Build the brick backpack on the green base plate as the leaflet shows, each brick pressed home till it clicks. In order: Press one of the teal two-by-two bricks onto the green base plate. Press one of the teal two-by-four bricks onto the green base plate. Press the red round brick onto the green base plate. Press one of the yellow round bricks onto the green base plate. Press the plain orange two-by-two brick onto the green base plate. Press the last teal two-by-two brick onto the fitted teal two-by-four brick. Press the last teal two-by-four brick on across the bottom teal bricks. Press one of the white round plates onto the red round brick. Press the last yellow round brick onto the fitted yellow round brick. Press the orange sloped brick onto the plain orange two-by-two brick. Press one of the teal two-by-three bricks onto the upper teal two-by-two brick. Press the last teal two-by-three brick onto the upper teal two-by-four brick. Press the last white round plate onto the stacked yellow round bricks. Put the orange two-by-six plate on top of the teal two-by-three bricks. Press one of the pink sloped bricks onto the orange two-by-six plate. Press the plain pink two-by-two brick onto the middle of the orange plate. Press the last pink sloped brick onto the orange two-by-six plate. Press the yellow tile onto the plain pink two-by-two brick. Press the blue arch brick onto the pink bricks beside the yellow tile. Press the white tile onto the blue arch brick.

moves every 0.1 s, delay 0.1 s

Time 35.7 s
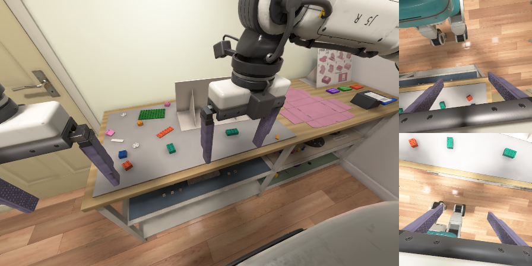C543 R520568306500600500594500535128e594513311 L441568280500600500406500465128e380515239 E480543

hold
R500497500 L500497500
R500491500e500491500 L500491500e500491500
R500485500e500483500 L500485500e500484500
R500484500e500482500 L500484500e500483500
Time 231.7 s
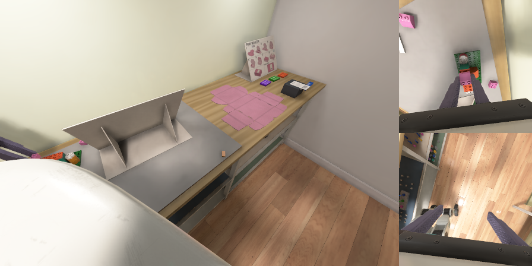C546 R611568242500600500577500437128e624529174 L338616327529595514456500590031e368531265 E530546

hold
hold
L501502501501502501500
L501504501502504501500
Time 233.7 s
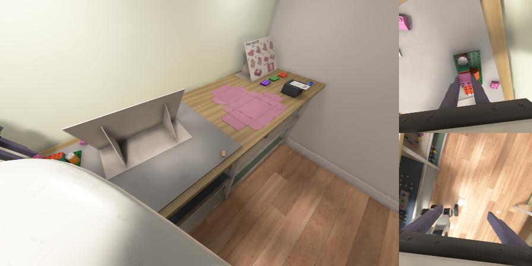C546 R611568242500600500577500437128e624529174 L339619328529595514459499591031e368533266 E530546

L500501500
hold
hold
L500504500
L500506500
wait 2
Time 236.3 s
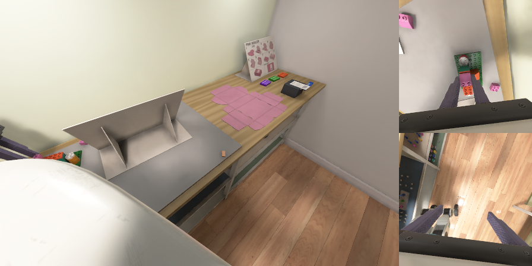C546 R611568242500600500577500437128e624529174 L339619328527596511456502590031e368532267 E530546

L500501500
L499501500
hold
L500501499
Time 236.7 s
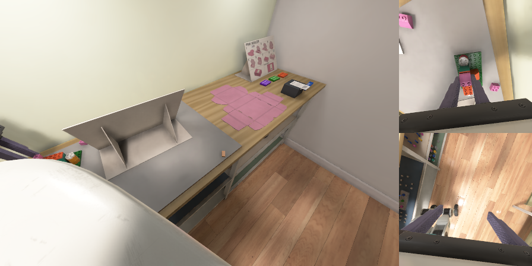C546 R611568242500600500577500437128e624529174 L338619328527596511456502590031e368532267 E530546

hold
L501501500
L500502500
L500503500
L500506500
L500510500
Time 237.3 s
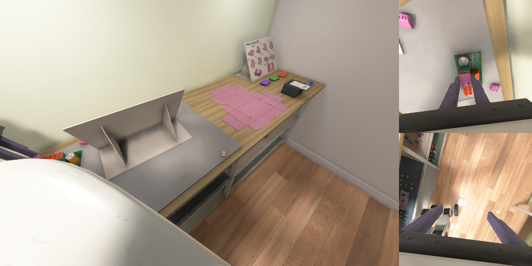C546 R611568242500600500577500437128e624529174 L338619328527596512456502590031e368532267 E530546

L500513500
L500515500499500500500
L500515500
hold
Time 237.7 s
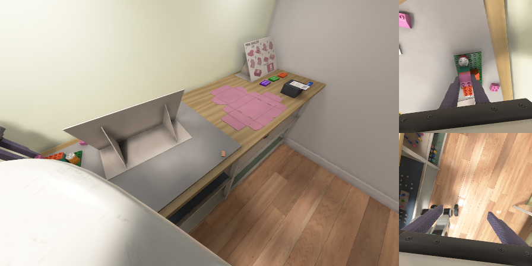C546 R611568243500600500577500437128e623529175 L338620328528595513456501590031e368534268 E530546

L500510500
L500506500
L500504500
L500502500
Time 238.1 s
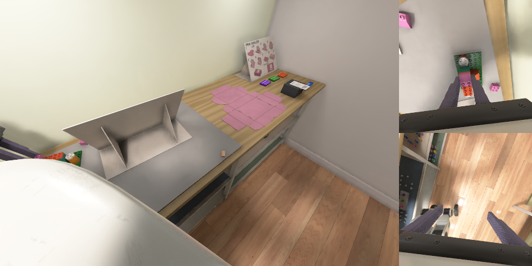C546 R611568242500600500577500437128e624529174 L338620328528595512456501590031e368533267 E530546

hold
hold
hold
L500501500499500500513
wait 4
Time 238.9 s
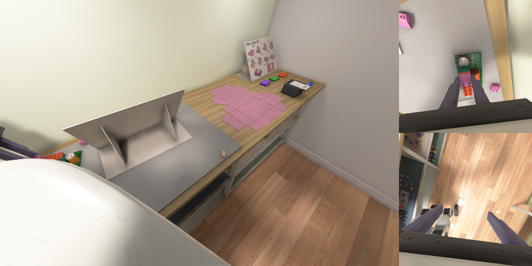C546 R611568242500600500577500437128e624529174 L338620328528595512456502590031e368533267 E530546

hold
hold
hold
L500495501500500501500
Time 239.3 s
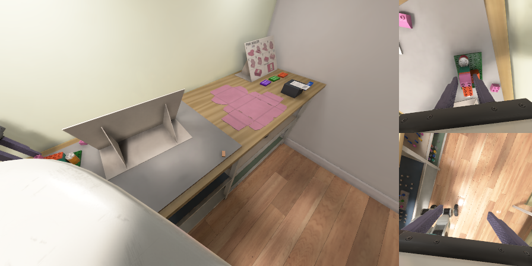C546 R611568242500600500577500437128e624529174 L339620327528595511456502590044e368533267 E530546

L500486502
L503479508500502503500e502484498
L507477518500504508500e502479501
L511483528500506512500e503482505
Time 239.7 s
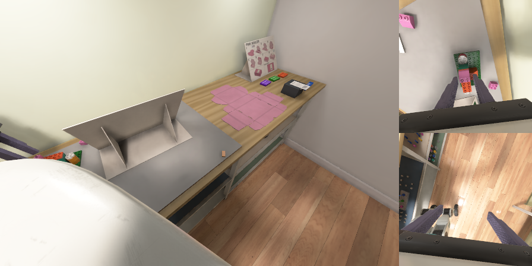C546 R611568242500600500577500437128e624529174 L339615329526596511457501590044e369529266 E530546

L513492535500507514500e503490512
L513499538499507515500
L513501538499507515500
L514501537498508515500
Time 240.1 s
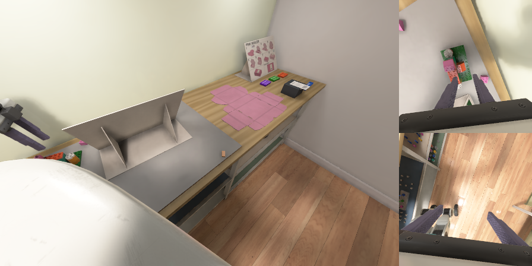C546 R611568242500600500577500437128e624529174 L344610343506599508467494594044e370524271 E530546

L514500537498508515500
L513505536498508515500
L512514535497507514500
L509525526498505511500
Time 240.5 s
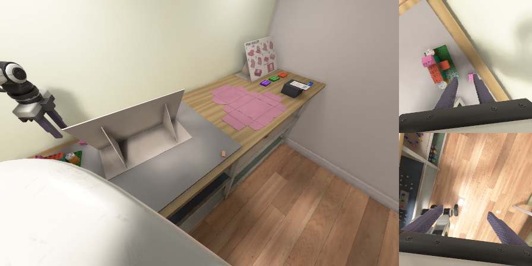C546 R611568242500600500577500437128e624529174 L350611360484599506480491598044e373527284 E530546

L504536513499503506500
L500536504
L500528501
L500517500
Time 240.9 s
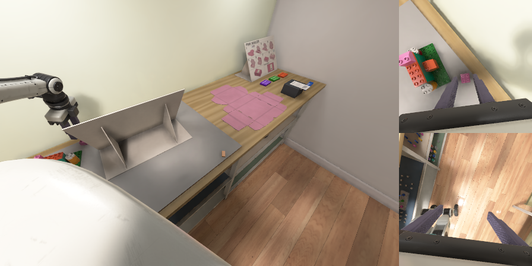C546 R611568242500600500577500437128e624529174 L353625367474597504486492599044e377534294 E530546

L500508499
hold
hold
hold
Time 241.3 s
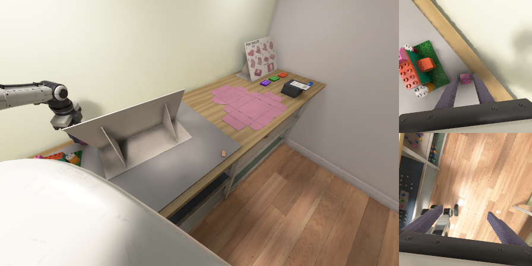C546 R611568242500600500577500437128e624529174 L353630367474597504486492599044e378536295 E530546

L501508501
L502516501
L502518501
L500514500500501500500
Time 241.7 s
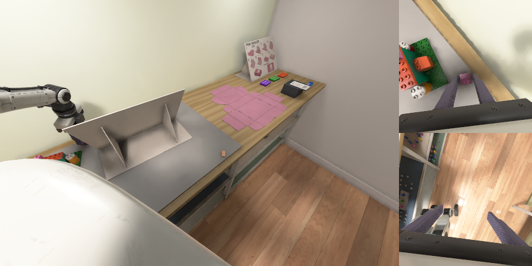C546 R611568242500600500577500437128e624529174 L353634367474597504486492599044e379537296 E530546

L500507500
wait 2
L500500500500500500460
L500500500500500500460
L500500500500500500460
hold
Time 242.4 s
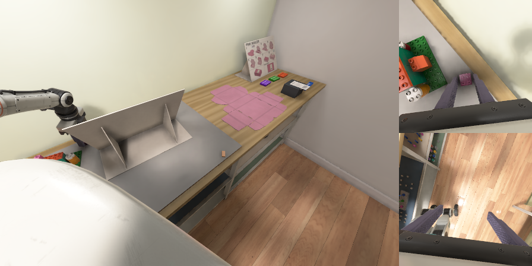C546 R611568242500600500577500437128e624529174 L353637367475597504487492599044e379538297 E530546

L500500500500500500464
hold
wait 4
L500489500
L500476500
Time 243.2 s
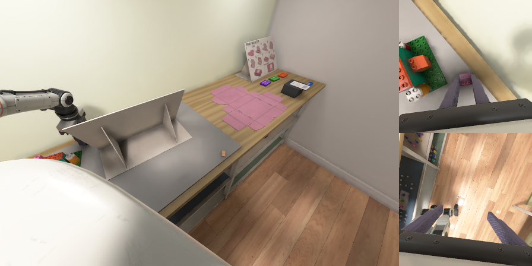C546 R611568242500600500577500437128e624529174 L353637367475597504487492599031e379538297 E530546

L500463500
L500456499500498500500
L500459496502489498500
L499467493505480496500
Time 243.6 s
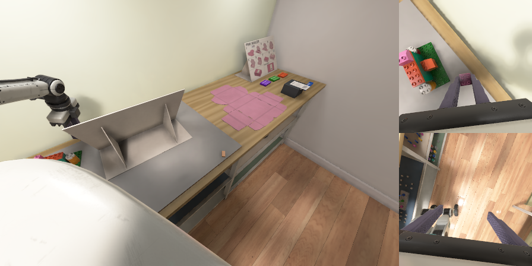C546 R611568242500600500577500437128e624529174 L353622367474597505486492599031e377533293 E530546

L498479491507475495500
L498488490507472494500
L497494489506471494500
L497497489506471494500
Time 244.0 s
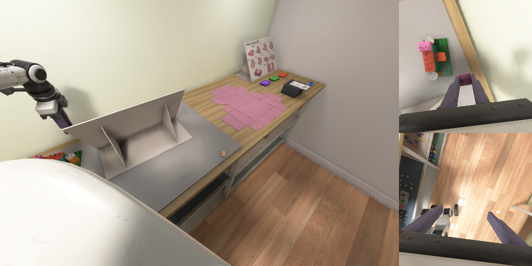C546 R611568242500600500577500437128e624529174 L352612363479598505451485586031e375528287 E530546

L498499489505471494500e497496489
L498499489505471494500e496499489
L498499489504471494500e497497490
L498499489504471494500
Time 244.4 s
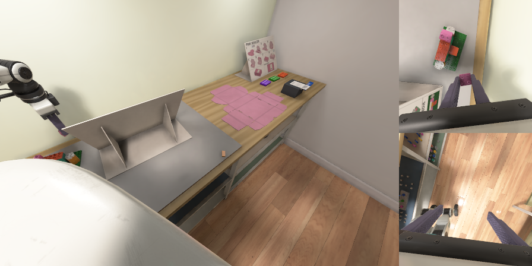C546 R611567242500600500577500437128e624529174 L351610358486599506418485555031e373526282 E530546

L497500489503471494500
L497499489503471494500
L497499490503471494500
L498499489503471494500
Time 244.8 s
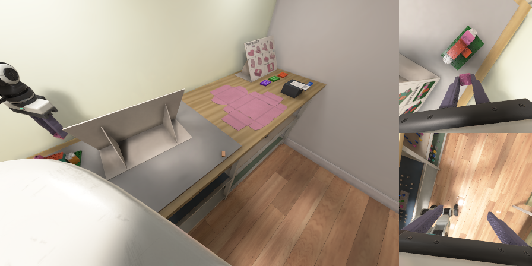C546 R611568242500600500577500437128e624529174 L350610353492599506401491513031e372523278 E530546

L498499489502471494500
L498499489501471493500
L498500489501471493500
L497499490500471493500
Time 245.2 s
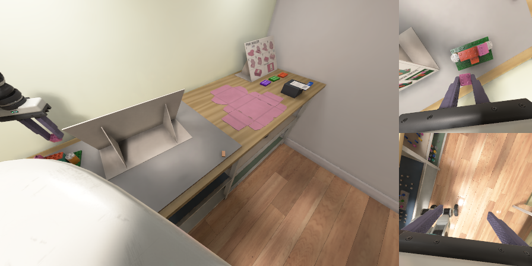C546 R611568242500600500577500437128e624529174 L349610349498600508405501468031e371521274 E530546

L498499489500471493500
L498499489500470494500
L498499489499471494500
L498499490498471493500
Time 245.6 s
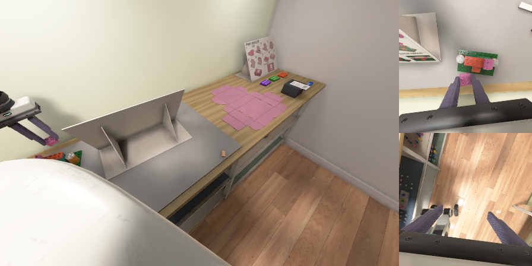C546 R611568242500600500577500437128e624529174 L348609344505600509429509430031e371519271 E530546

L497499490498471493500
L497500489498471493500
L498499489497471493500
L498499489497471493500
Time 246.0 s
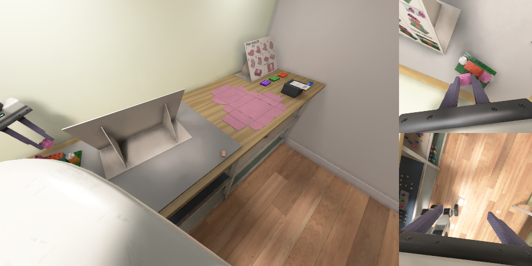C546 R611568242500600500577500437128e624529174 L347609339511599509468513406031e371518269 E530546

L498500489496471493500
L498501489496471492500
L498501490496472493500
L497502490496475494500
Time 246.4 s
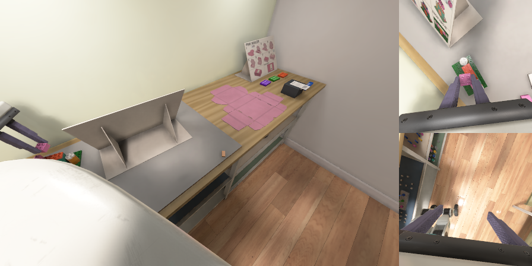C546 R611568242500600500577500437128e624529174 L346609334518598510513508401031e371517267 E530546

L498505492496481495500
L499506495497487496500
L500504498498493498500
hold
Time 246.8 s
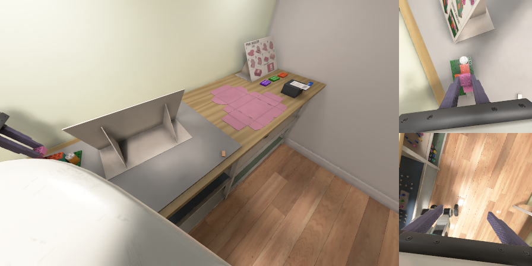C546 R611568242500600500577500437128e624529174 L346611331522597511543500410031e371517266 E530546

L500501500500499500500
hold
hold
hold
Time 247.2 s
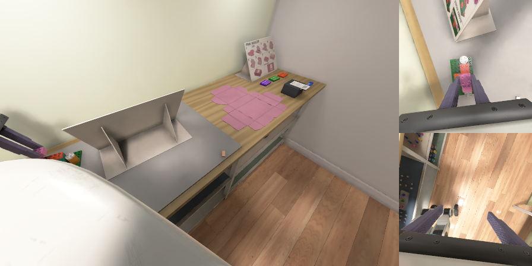C546 R611568242500600500577500437128e624529174 L345611331522597511546500411031e371517267 E530546

L500500500502507501500
L500500500503514502500
L500500500504520502500
L500500500506525503500
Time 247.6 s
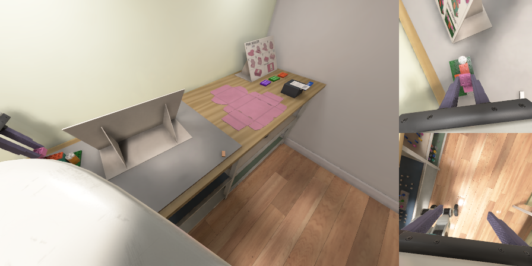C546 R611568242500600500577500437128e624529174 L346611331522597511532503405031e371518266 E530546

L500501500507529503500
L500500500507530503500
L500500500506529504500
L500501500506529504500
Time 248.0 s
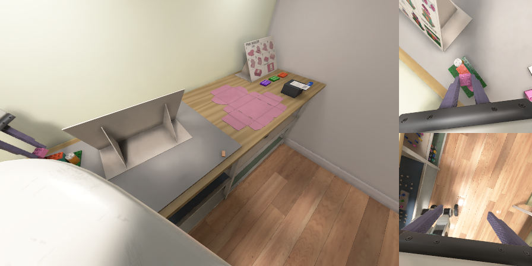C546 R611568242500600500577500437128e624529174 L346611331522597511489514402031e370521265 E530546

L500501500507530504500
L500501500507530503500
L500500500506530503500
L500500500506530504500
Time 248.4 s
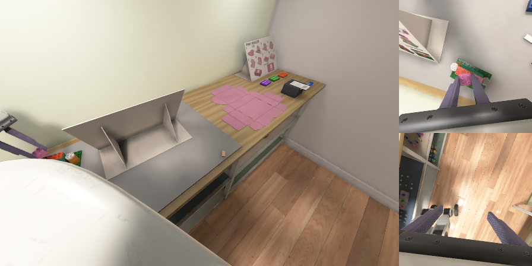C546 R611568242500600500577500437128e624529174 L346612331522597511446522419031e369523263 E530546

L500500500507530504500
L500500500507529503500
L500501500507529503500
L500501500507530503500
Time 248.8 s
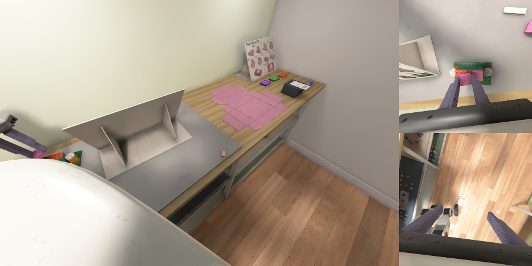C546 R611568242500600500577500437128e624529174 L346612331522597511415525453031e369526262 E530546

L500501500507530504500
L500501500506530504500
L501501500506530504500
L501501500507530503500
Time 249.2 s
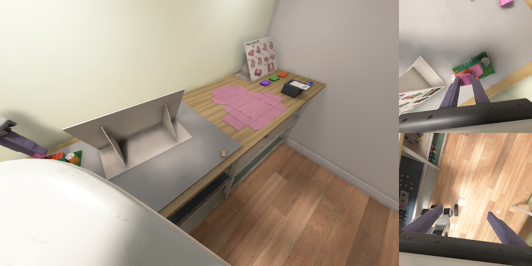C546 R611568242500600500577500437128e624529174 L346612331522597511403522499031e368528261 E530546

L500501500507529503500
L499502500506527503500
L500505500505521503500
L500508500503513502500
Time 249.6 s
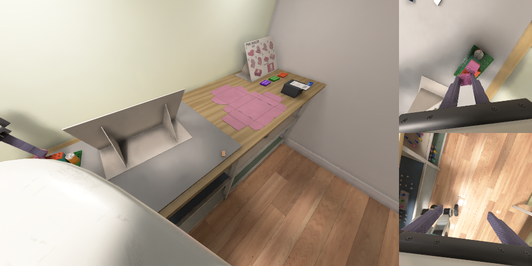C546 R611568242500600500577500437128e624529174 L346613331522597511410516541031e368530261 E530546

L499509500501506501500
L499510500
L499509500
L499510500
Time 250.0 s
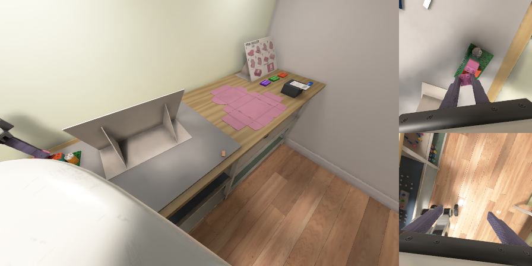C546 R611568242500600500577500437128e623529174 L345616331521597511414513548031e367532261 E530546

L499511500
L499513499499501499500
L499516499
L499520499
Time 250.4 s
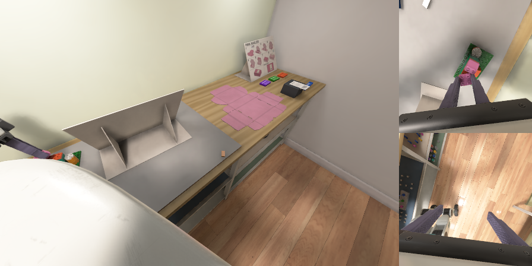C546 R611568243500600500577500437128e623529175 L345616332521597512413513548031e367532261 E530546

L499524499
L498527499
L498527499
L496506503499500499500
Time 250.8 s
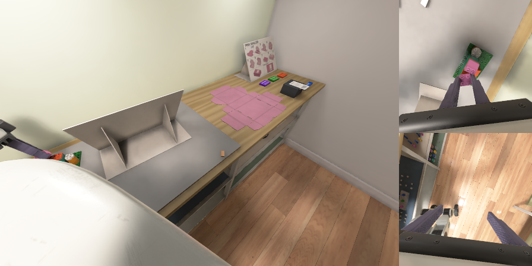C546 R610569243499600500577501437128e622529175 L344616333519597514413510548031e366532262 E530546

L496507503499500499500
hold
R500500500
hold
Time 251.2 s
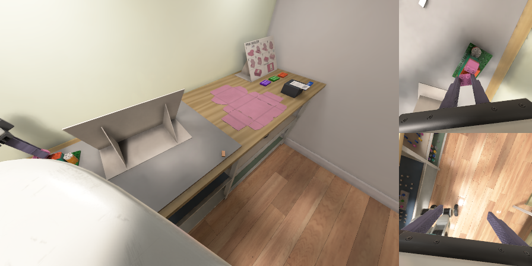C546 R611568242500600500577500437128e623529175 L344616333519597514413510548031e367532260 E530546

L500507500
L501506500
L501505500
L501504499
L501503499
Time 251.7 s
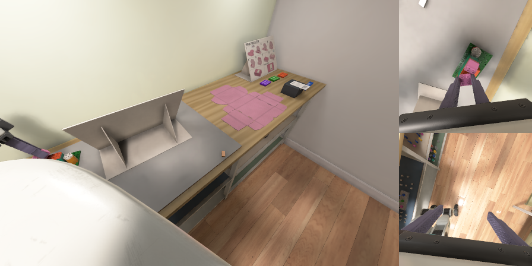C546 R611568242500600500577500437128e624529174 L344616332519597514413510548031e368532260 E530546

L501502499
L501501500
hold
L501499500
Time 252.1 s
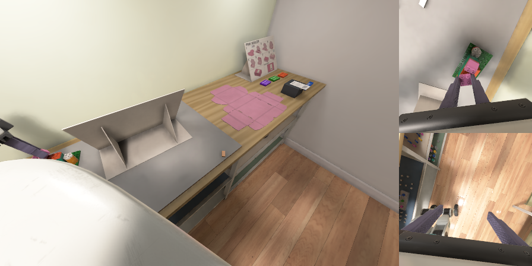C546 R611568242500600500577500437128e624529174 L345616332519597513413511548031e368531260 E530546

L501497500
L500497500
hold
hold
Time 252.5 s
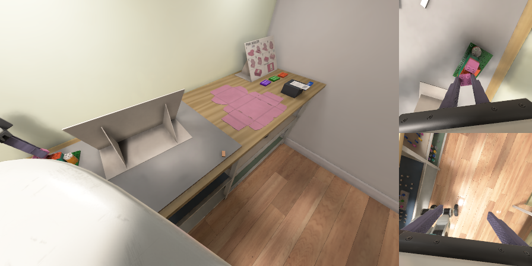C546 R611568242500600500577500437128e624529174 L345615332520597513413511548031e368531260 E530546

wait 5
L500500499
hold
hold
hold
L500502500499505503500
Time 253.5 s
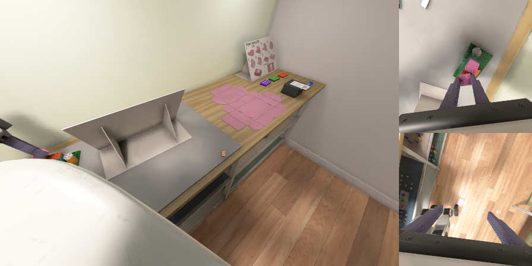C546 R611568242500600500577500437128e624529174 L345615332520597513413511548031e368531260 E530546

L499503500497510506500
L499503500494516508500
L498503500492521510500
L498504499491523511500
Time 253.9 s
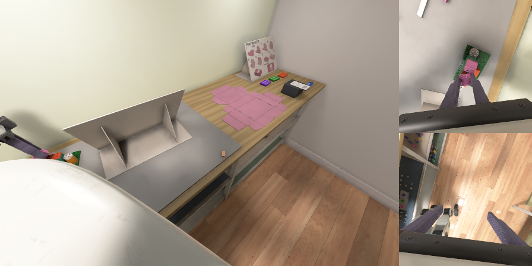C546 R611568242500600500577500437128e624529174 L344615332514599506420508560031e368530263 E530546

L498504499490523510500
L498503499489523509500
L498503499489522507500
L499503499490517505500
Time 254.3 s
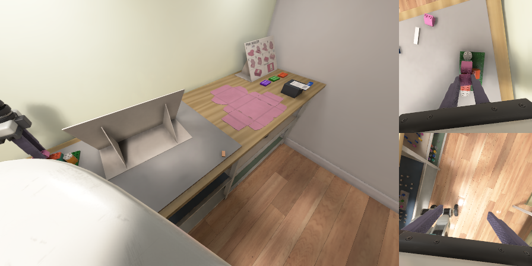C546 R611568242500600500577500437128e624529174 L343617331498599489445508583031e369528271 E530546

L499502500493511504500
L500503500497506502500
L500505500
hold
